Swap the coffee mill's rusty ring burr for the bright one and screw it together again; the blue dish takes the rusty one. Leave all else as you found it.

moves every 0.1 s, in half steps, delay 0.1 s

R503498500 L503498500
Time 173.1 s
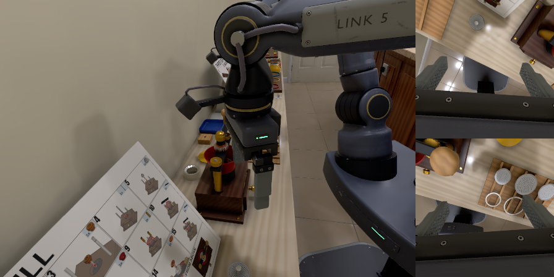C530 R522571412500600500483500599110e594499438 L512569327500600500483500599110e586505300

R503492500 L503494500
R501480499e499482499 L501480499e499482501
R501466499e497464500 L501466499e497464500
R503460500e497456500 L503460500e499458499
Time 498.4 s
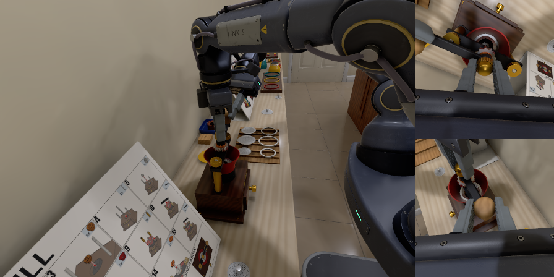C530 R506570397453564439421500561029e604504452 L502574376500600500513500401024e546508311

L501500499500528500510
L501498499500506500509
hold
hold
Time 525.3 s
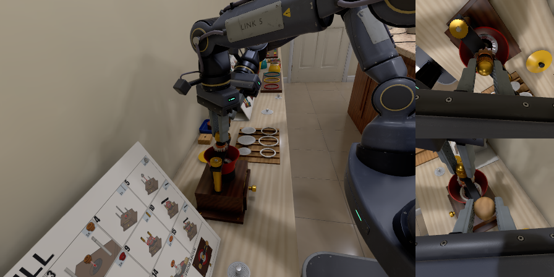C530 R506570397453564439421500561029e604504452 L502575376500600500456500590024e560500326

L501508499500614500500
L501508499500616500500
L501508499500616500500
L501508499500616500500
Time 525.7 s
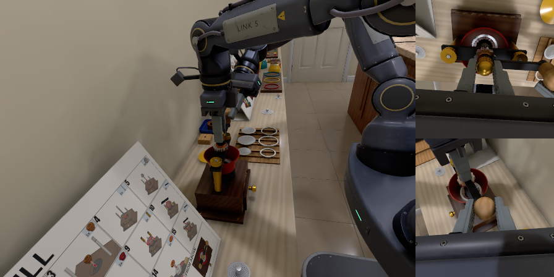C530 R506570397453564439421500561029e604504452 L502575376500600500536500593024e557501322

L501508499500614500500
L501508499500614500500
L501508499500616500500
L501508499500616500500
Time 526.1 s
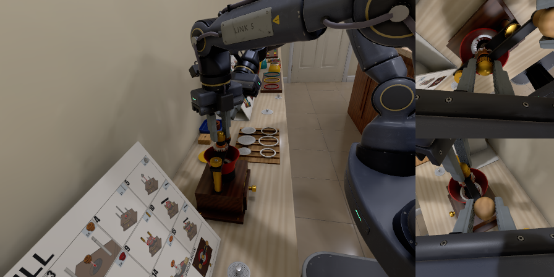C530 R506570397453564439421500561029e604504452 L502575376500600500592500538024e554503319

L501508499500616500500
L501508499500616500500
L501508499500616500500
L503508500500616500500
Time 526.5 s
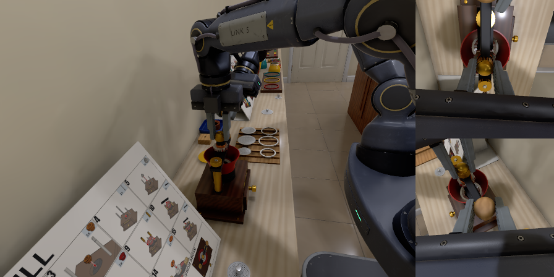C530 R506571397453564439421500561029e604504452 L502575376500600500591500459024e550505315

L503508500500612500500
L503508500500588500500
L503506500500558500500
L503506500500544500500
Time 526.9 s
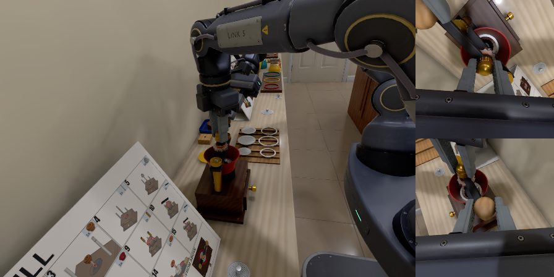C530 R506571397453564439421500561029e604504452 L502575376500600500546500411024e547507313

R501498499 L501498499500486500500
hold
hold
hold
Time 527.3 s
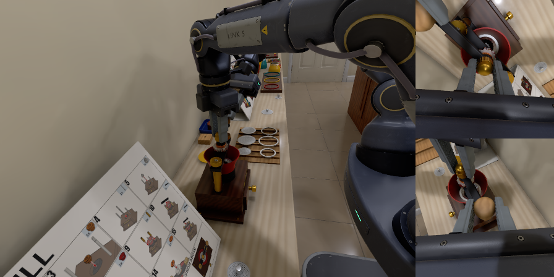C530 R506571397453564439421500561029e604504452 L502575376500600500548500412024e547507312

R504498498
R504498498500500500523 L501498499500500500520
hold
hold
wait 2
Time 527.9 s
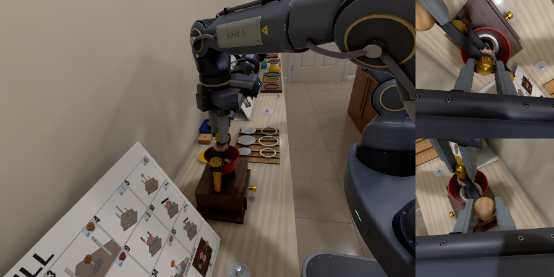C530 R506570397453564439421500561034e604504452 L501575376500600500547500412037e547507312

hold
R503496503 L503494500
R510488509 L503482500
R518476519 L501466499500498500500
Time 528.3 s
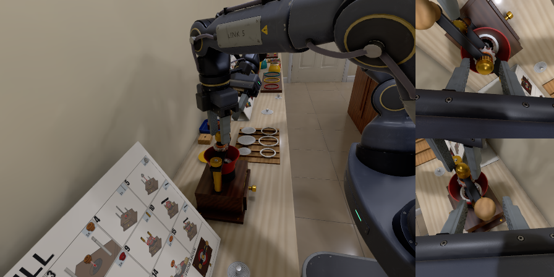C530 R506570397453564439421500561052e604504452 L502575376500600500548500412044e547507313

R526464531 L501452499500496500500
R538460539501504496500 L504442496500486500500
R552464543508508488500 L508434491500466500500
R569466545516516479500 L518432473500442500500
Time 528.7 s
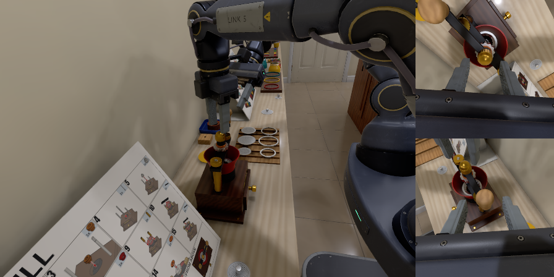C530 R511564403453565440422500562052e612500450 L502566376500600500551500414044e549506313

R587466553522526472500 L534434450500420500500
R597464556526530467500 L552442426499410501500
R600462559528532469500 L565454405500406500500
R587468553525530474500 L569468401500410500500
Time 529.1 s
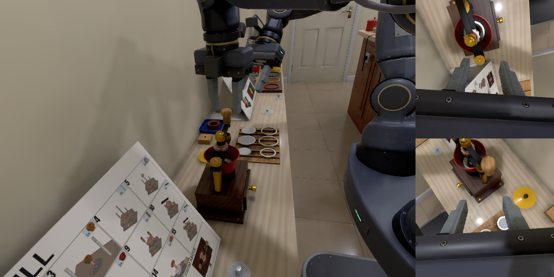C530 R528557414458580457433504574052e629493438 L508553366500600500587500451044e559498307

R574474544521526479500 L565478402500416500500
R556480533516520485500 L560482414500426500500
R534486522511512491500 L547486432499442499500
R519494512505506494500 L535490448500458497500
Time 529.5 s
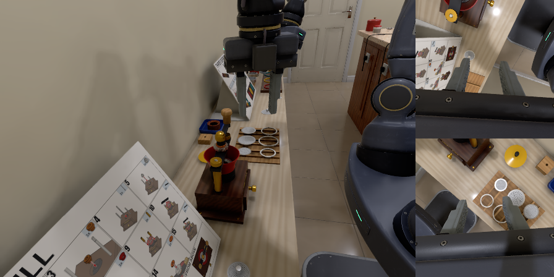C530 R543551423464591477448501586052e642491428 L521547347499600500600501510044e577492292

R509498505 L522494466499472499500
L514496481500484500500
hold
hold
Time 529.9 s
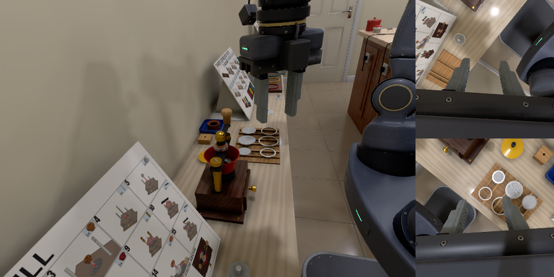C530 R545550425466592480451500587052e643490427 L526546339500600500595500532044e584491287

R501498499
hold
hold
hold
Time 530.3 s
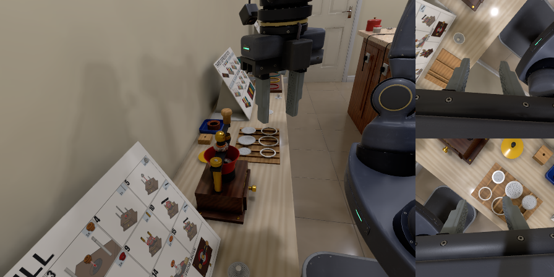C530 R545550425466592480451500587052e643490427 L526546339500600500595500533044e585491287

L503498500
hold
hold
hold
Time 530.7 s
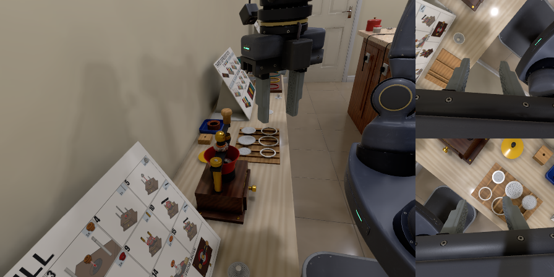C530 R545550425466592480451500587052e643490427 L526546339500600500595500532044e585491287

hold
hold
hold
hold
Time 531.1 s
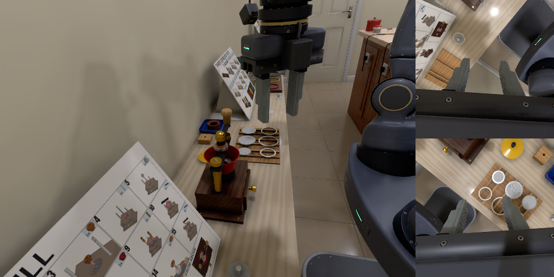C530 R545550425466592480451500587052e643490427 L526546339500600500595500532044e585491287

done
